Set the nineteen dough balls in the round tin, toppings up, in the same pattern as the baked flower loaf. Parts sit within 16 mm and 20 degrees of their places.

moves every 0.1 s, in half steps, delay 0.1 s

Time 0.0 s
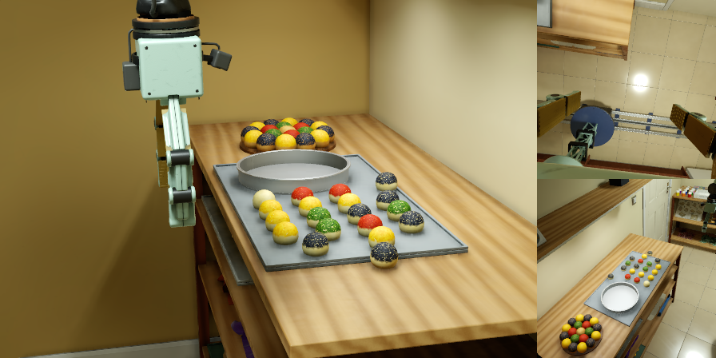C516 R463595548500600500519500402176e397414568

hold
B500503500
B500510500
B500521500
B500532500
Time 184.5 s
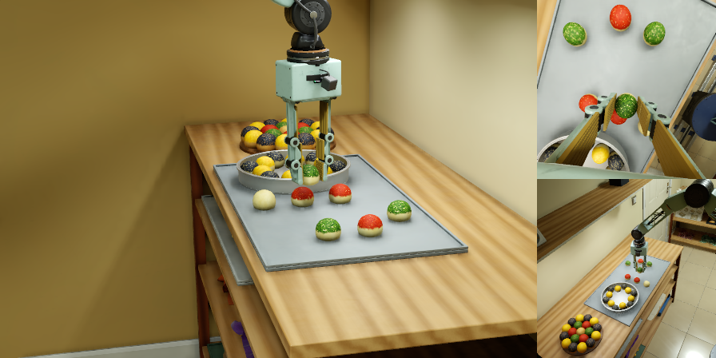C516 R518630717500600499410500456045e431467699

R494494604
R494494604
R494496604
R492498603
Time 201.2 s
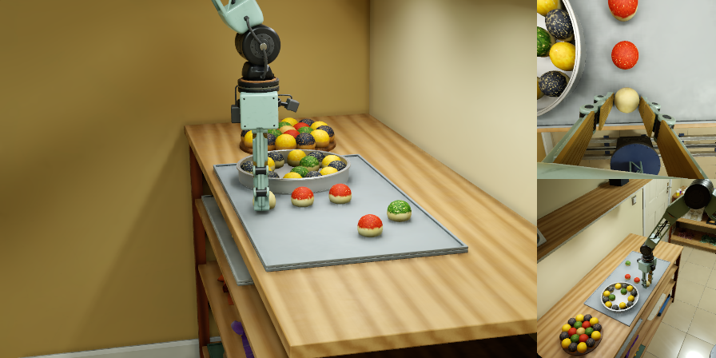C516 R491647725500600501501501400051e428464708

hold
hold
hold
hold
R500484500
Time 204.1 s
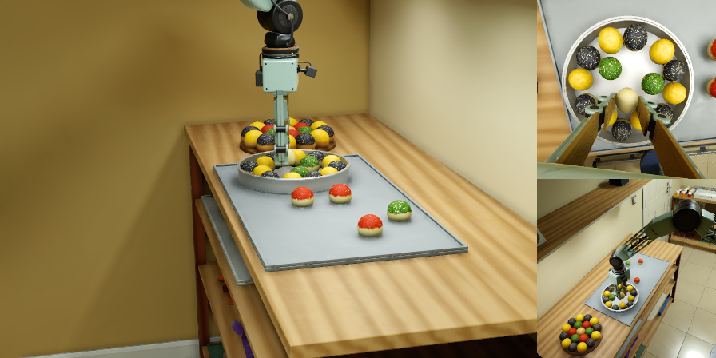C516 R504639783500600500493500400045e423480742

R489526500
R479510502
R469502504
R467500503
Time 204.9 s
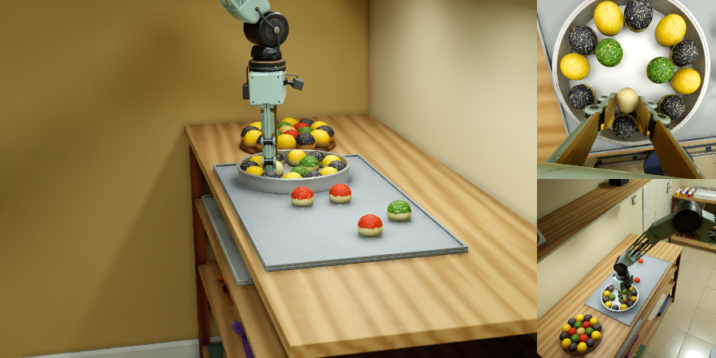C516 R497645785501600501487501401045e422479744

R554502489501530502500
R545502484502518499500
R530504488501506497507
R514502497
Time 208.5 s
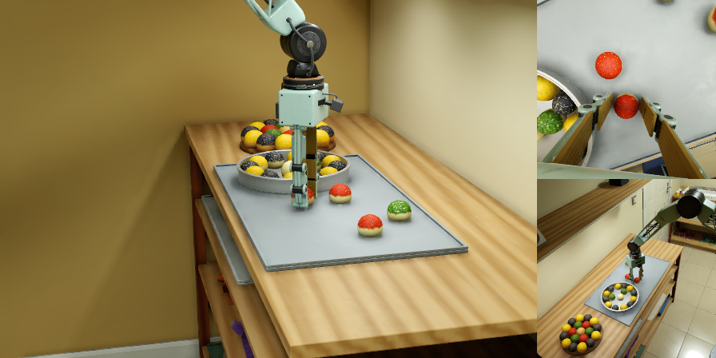C516 R516647729500600500467500406056e435478709

hold
hold
hold
hold
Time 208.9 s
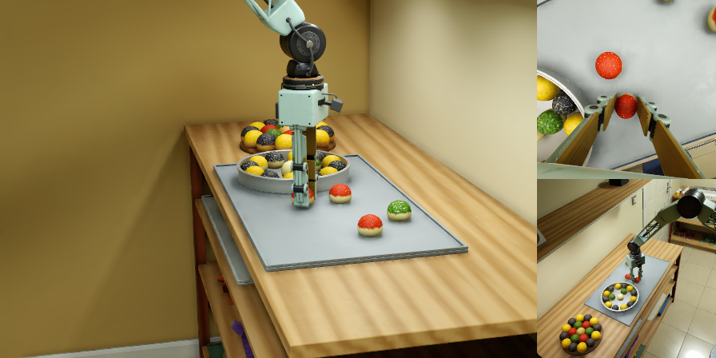C516 R516647729500600500467500406046e435478709

hold
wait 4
R500484500
R500462500
R500438506
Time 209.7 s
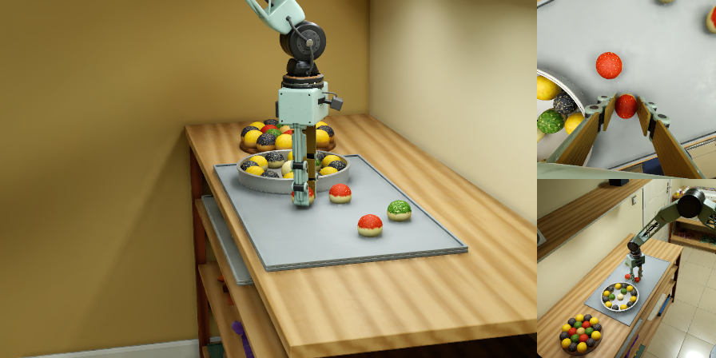C516 R516646729500600500467500406045e434478709

R502428516501500502500
R511442549
R518462583499502503500
R522482603498504501500
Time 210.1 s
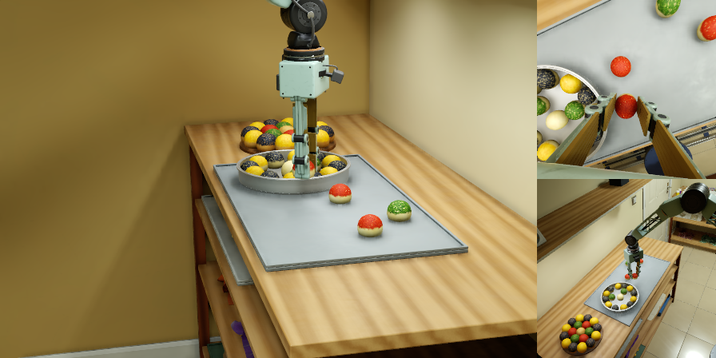C516 R517631736500600501466501406045e430470710

R521490606
R520492604502502499500
R522498603502504499500
R521504599
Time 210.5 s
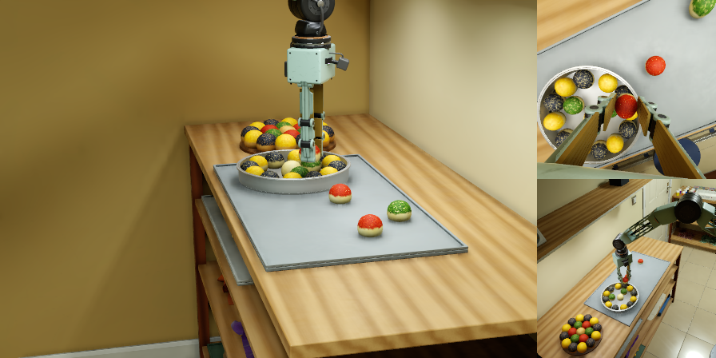C516 R521628756499600499465499406045e430477723

R519508594
R517512573503502497500
R511516549
R505510524
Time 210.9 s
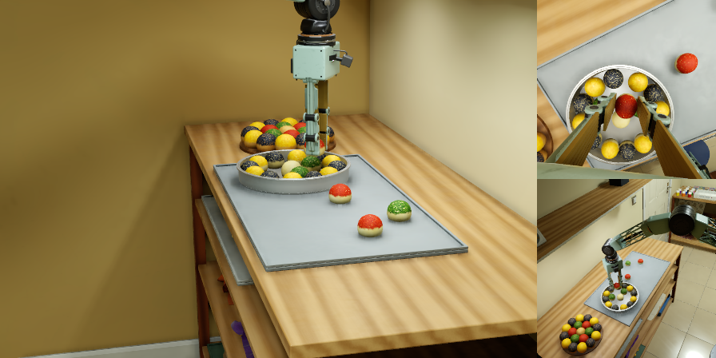C516 R525630777499600499462499407045e431489735

R502506506502500499500
hold
hold
R500522500502498499500
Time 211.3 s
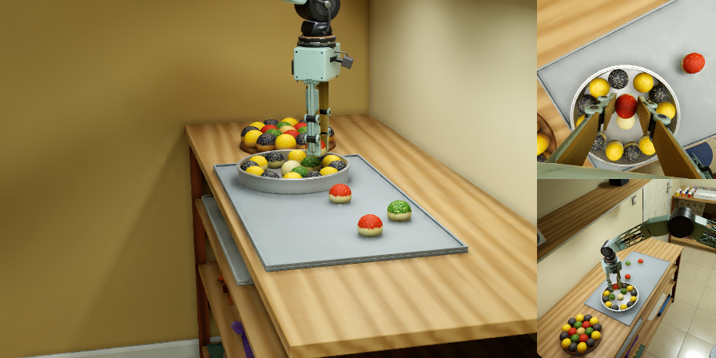C516 R526631779500600499462499407045e431492736

R500544500
R502552499
R501542497
R499532498
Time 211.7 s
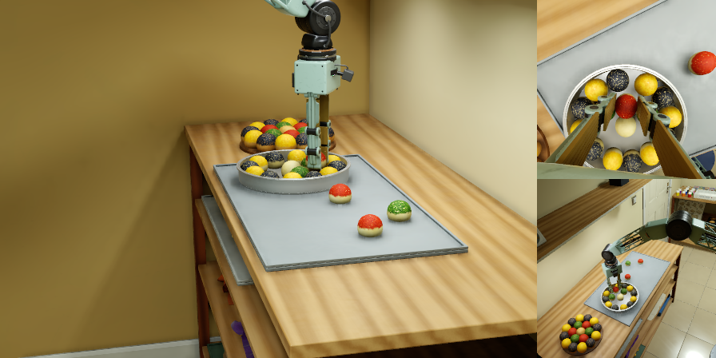C516 R526640779500600500463500407045e433496737

R500530500
R500522500
R502518499500500500506
hold
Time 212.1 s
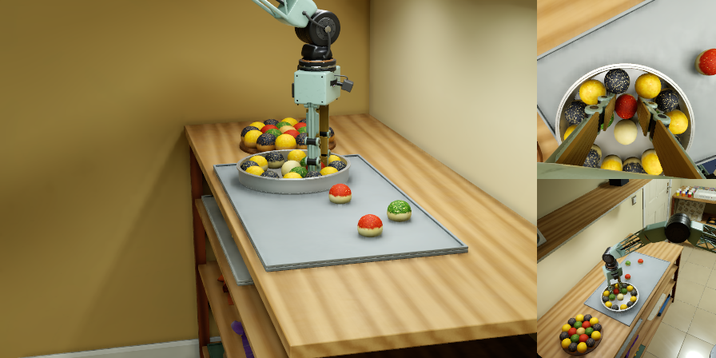C516 R526646779500600500463500407045e434500737

hold
hold
hold
R500500500
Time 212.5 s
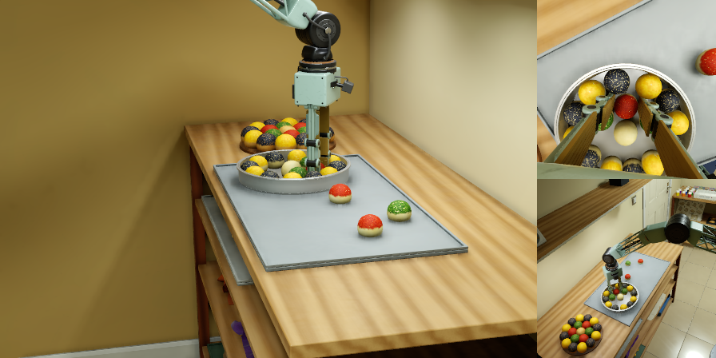C516 R526646779500600500463500407052e434501737

hold
hold
R500484500
R502464499
R502444495500504500500
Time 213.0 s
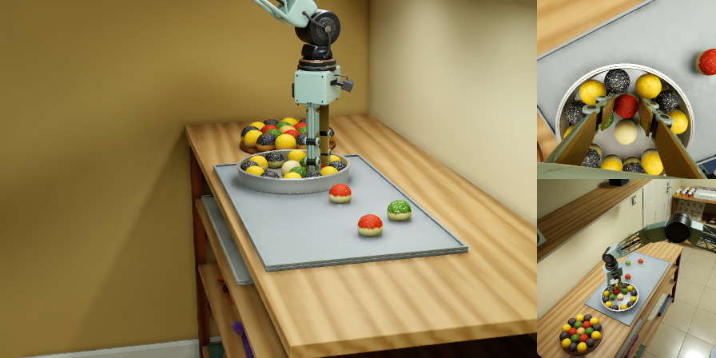C516 R526644779500600500463500407052e434500737

R505440485500508500512
R508452462500520500500
R510470440500530500500
R514486428501534502500
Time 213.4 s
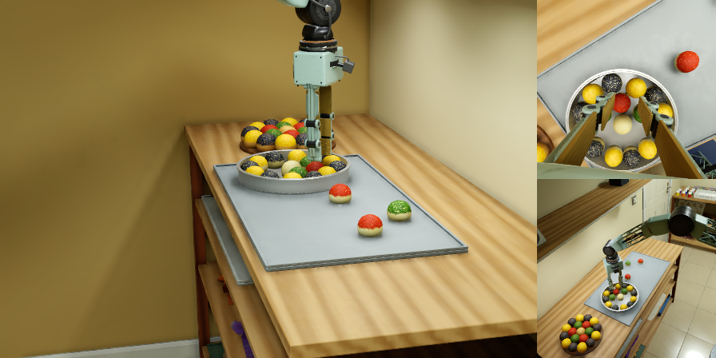C516 R527633773501600500453500412056e432491734

R515490425501534502500
R515494425500534500500
R515496425498534501500
R515498425498534501500
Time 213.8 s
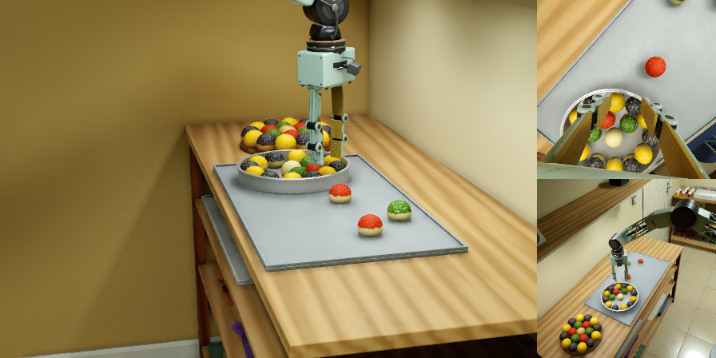C516 R531631756501600501431501427064e434486724

R518504426498534501500
R513508430498532501500
R513510436498530501500
R510514451498524501500
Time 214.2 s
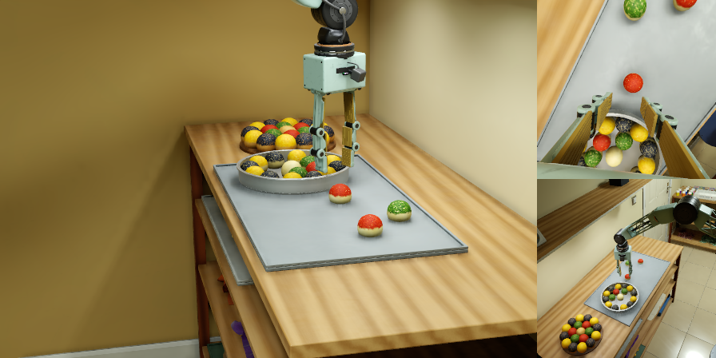C516 R534631740500600501415500447063e436485714

R507514465499516498500
R504508483499508498500
hold
hold
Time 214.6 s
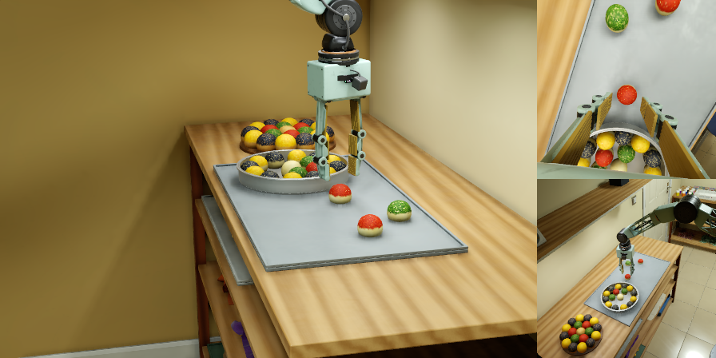C516 R535634734500600501410501457064e438486710

hold
R500526500
R499552503
R501560502
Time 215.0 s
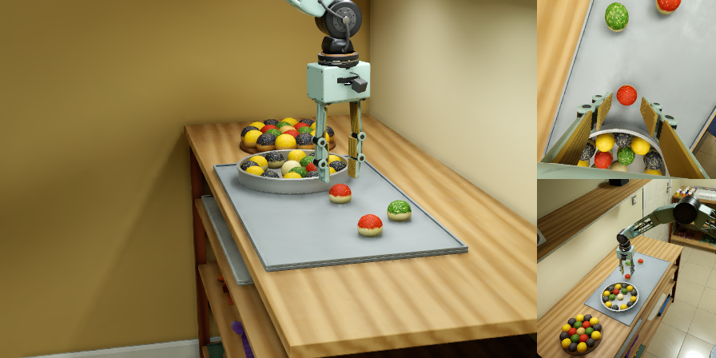C516 R535637734500600500410500456063e439487710

R500546500
R500528500
R500518500500500500482
R500508500
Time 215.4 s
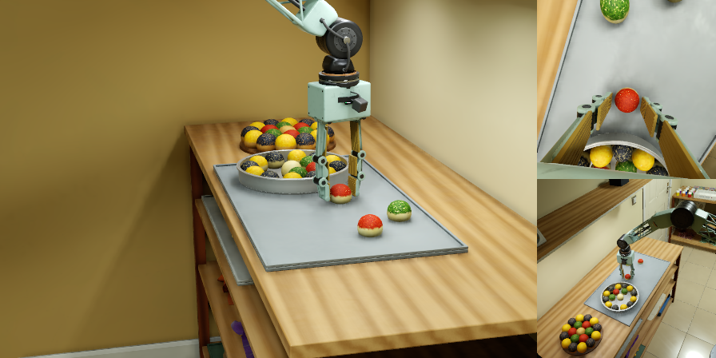C516 R535646734500600500410500456064e441494711

R500506500
hold
hold
hold
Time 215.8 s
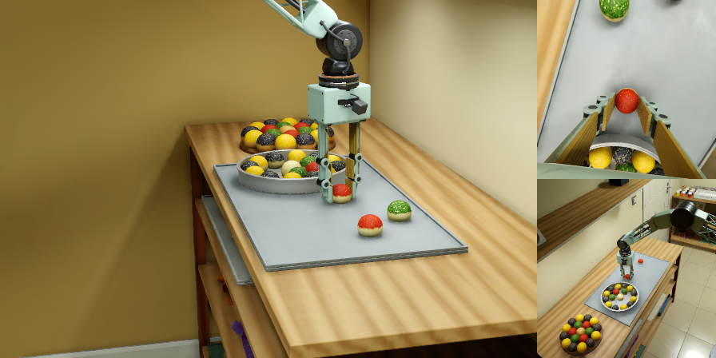C516 R535647734500600500410500456047e441495711

R500500500500500500497
hold
hold
R500484500
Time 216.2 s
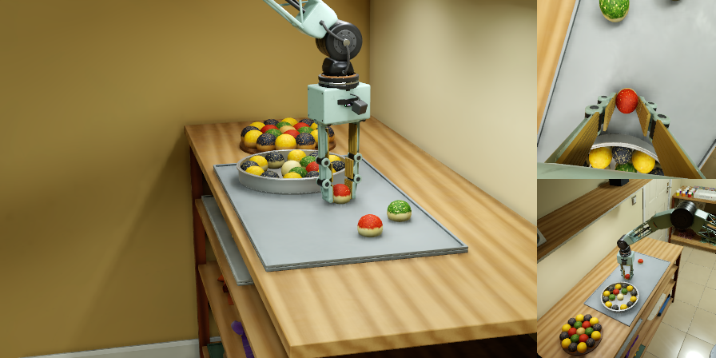C516 R535647734500600500410500456045e441495711

R501464502
R499440503
R494432511500502500500
R480442541500506500500
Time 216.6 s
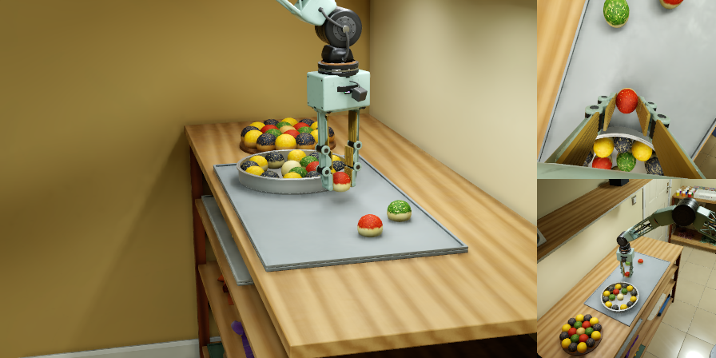C516 R535638735501600500410501457045e439490711

R467464574498510501500
R461480589498512501500
R457486591499512503500
R458486588501512502500
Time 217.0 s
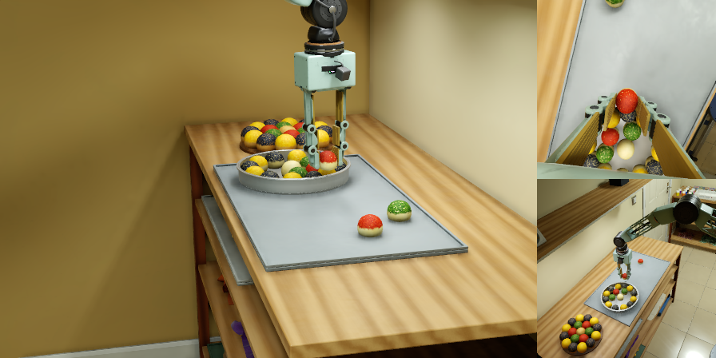C516 R528631751501600500407501464045e434482718

R459492592501512502500
R457496591501510502500
R457498591501510502500
R459500590501512502500
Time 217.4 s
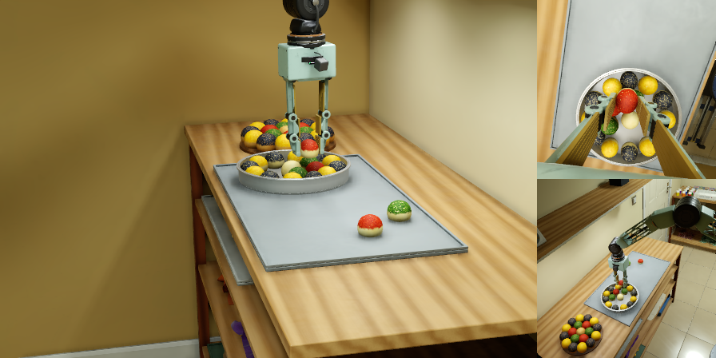C516 R518629770500600499404500472045e428479731

R459500590501512502500
R460504587502510499500
R463508580502510499500
R471510561503508501500
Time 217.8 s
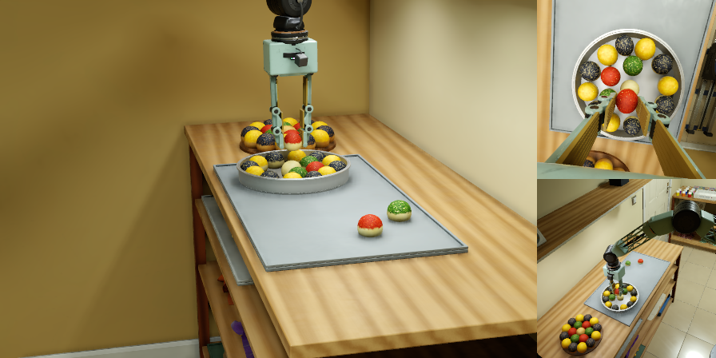C516 R509629790501600499402500481045e423480743

R480512542503504501500
R491508521503502501500
hold
R500498500
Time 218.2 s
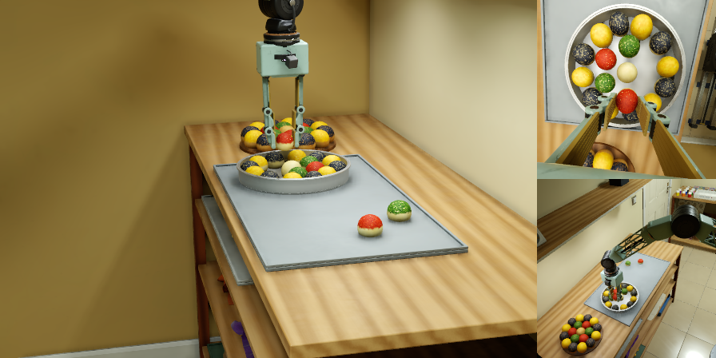C516 R506631798500600499401500484045e420482749

hold
hold
hold
R500522500
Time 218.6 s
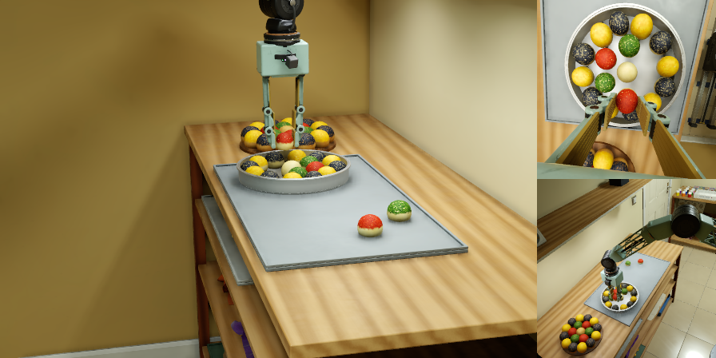C516 R506631798500600500401500484045e420481748

R500544500
R503552501
R500542500
R502534499
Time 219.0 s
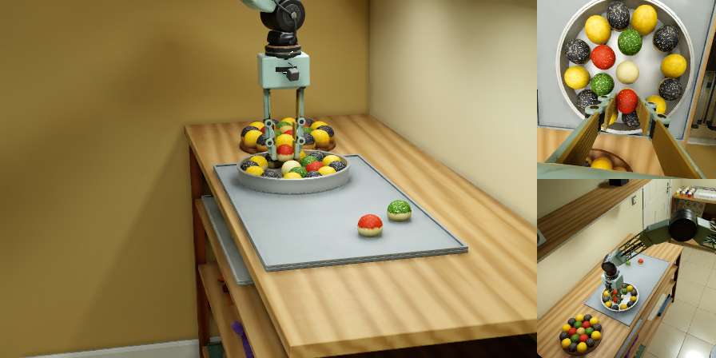C516 R506640798500600500401499484045e422487749

R504530500
R507520501
R507512501500498500506
R507506501
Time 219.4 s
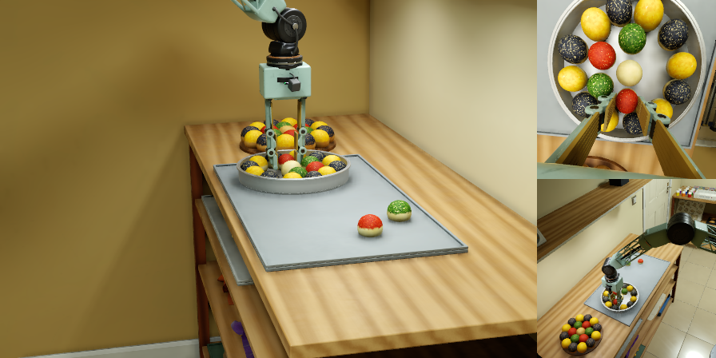C516 R507646798500600500401500484045e424492750

hold
R500500500
hold
hold
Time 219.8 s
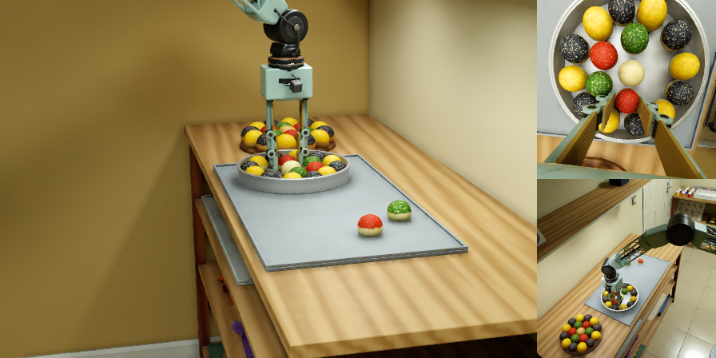C516 R507646798499600500401499483051e425493750

hold
R500482500
R502462499
R506444489499496498500
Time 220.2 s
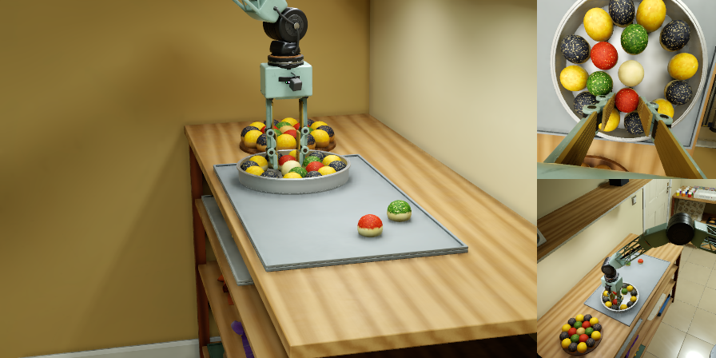C516 R507644798500600500401500483051e424492750

R516442474500492500512
R530456445500484500500
R545474419500476500500
R551490406498472501500
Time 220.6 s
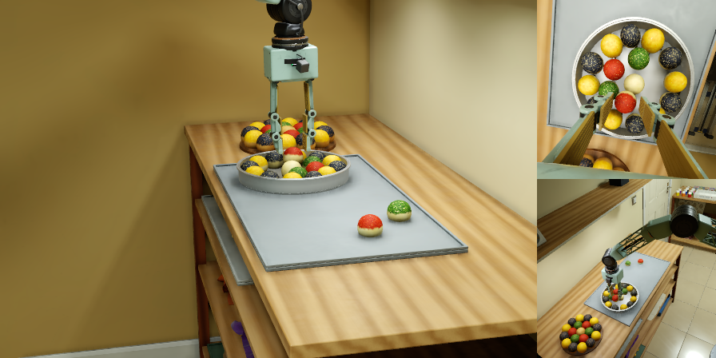C516 R512633790501600500404501474063e423484745

R554494405498470501500
R553494407500470500500
R553496407499472498500
R551496408497472499500
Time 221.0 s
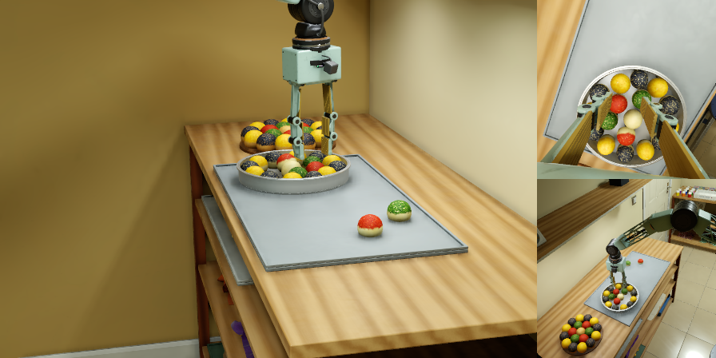C516 R524631769501600500412501453063e430484732

R551498408497472499500
R553500407499472498500
R551498408499472498500
R553498407499472496500
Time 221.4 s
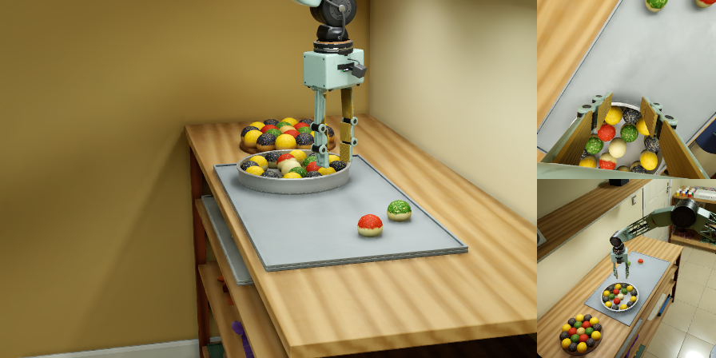C516 R535631749501600500425501434063e436488720

R553502407499474496500
R553504407499474496500
R553502407499472496500
R551502408497472497500
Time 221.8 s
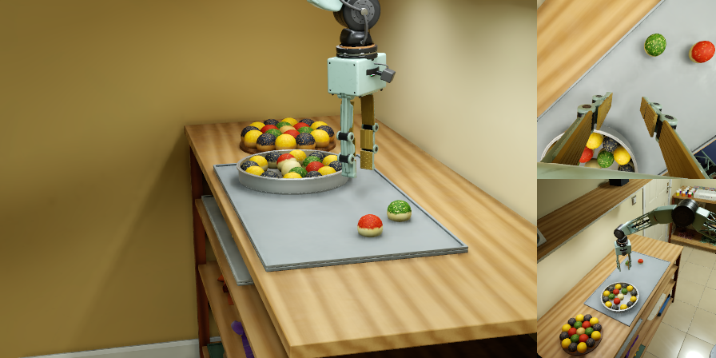C516 R547631728502600501440502420063e441493707

R551506408497472499500
R551510413499474498500
R546512417499476496500
R537512436499480496500
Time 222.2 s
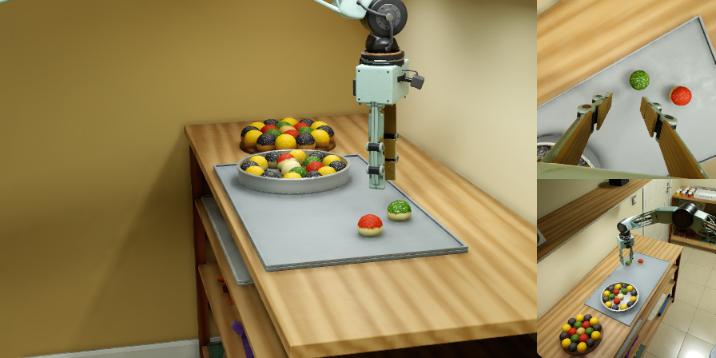C516 R558632708502600501459502409063e447504695

R526512457499486496500
R515508479
hold
R500498500497500499500
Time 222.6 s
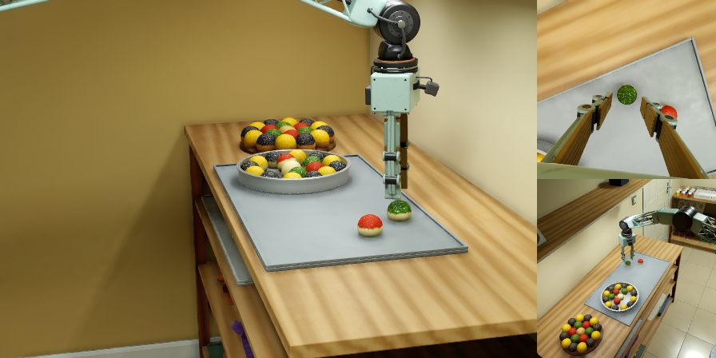C516 R563634700503600501467502406063e450512689

hold
hold
R501526502
R503550501
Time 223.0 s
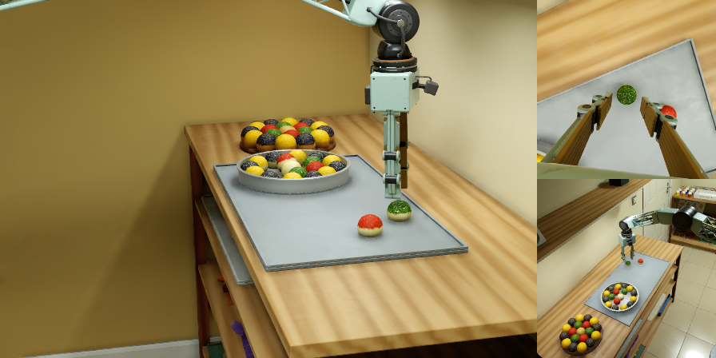C516 R563634700503600500467501406063e449511689

R502560499
R499548498
R500528500501500497500
R500518500501500497482
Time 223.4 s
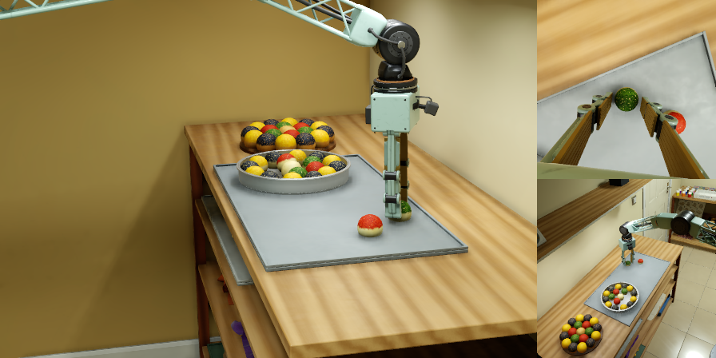C516 R563645700503600500467501406063e451519689

R498508501
R500504500500500500500
hold
R500502500
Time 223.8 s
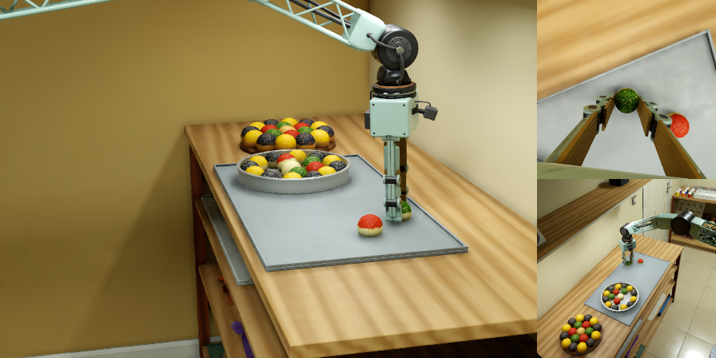C516 R563647700503600500467501406048e451519689

hold
hold
hold
R500484500
R500464500
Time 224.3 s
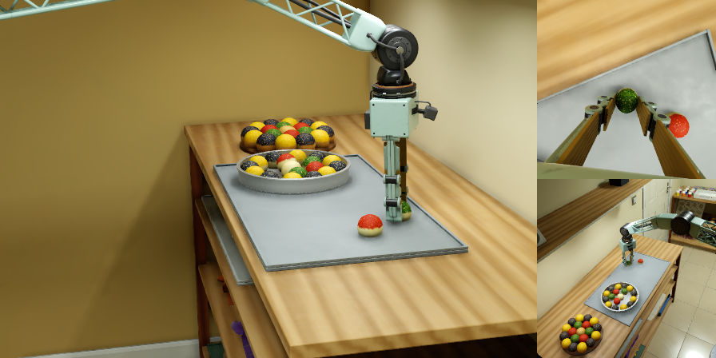C516 R563647700503600500467501406045e451519689

R496440506
R489430515
R467446541
R447468567
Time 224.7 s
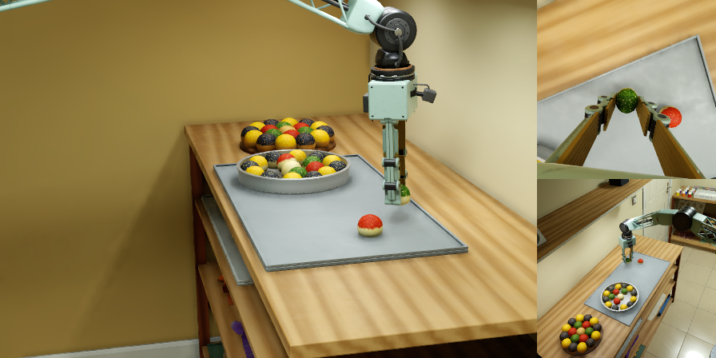C516 R562636702504600501467502406045e449509690

R436484582
R434486583
R434488583499502503500
R434490583
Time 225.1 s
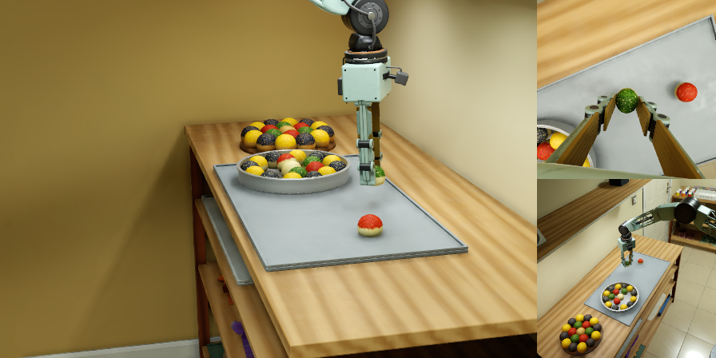C516 R549631718505600500467502406045e442492700

R434492583
R435492580
R435496580
R436496582501502504500
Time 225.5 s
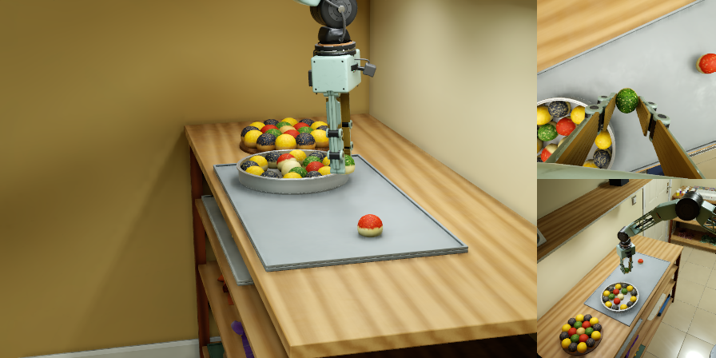C516 R535629736505600500466501406045e435480711

R437496584
R436496582
R434498583
R436500582
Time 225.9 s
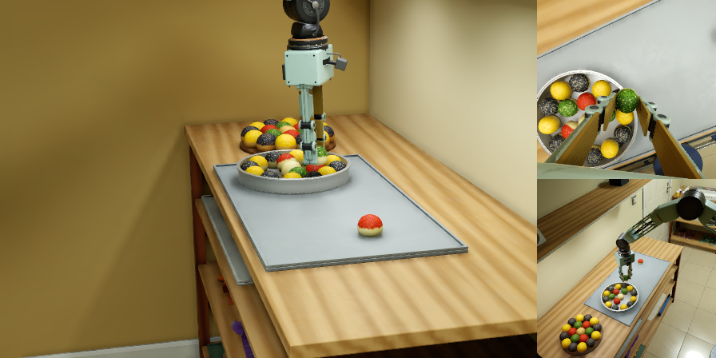C516 R520629754504600500465501406045e428473722

R435502580
R435504580501502502500
R437504579
R441506573
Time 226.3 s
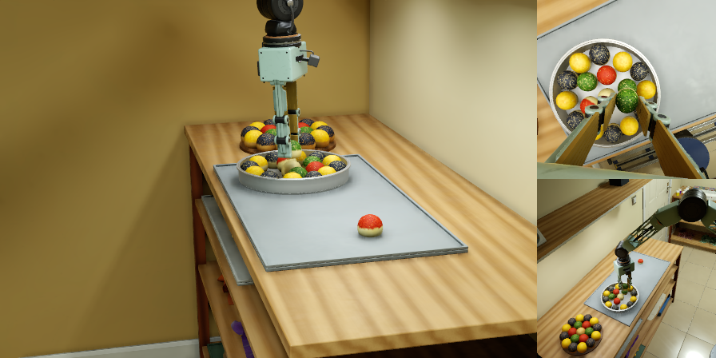C516 R506629772504600500464501407045e421468734

R456508557
R468510539
R484506519
R496502506
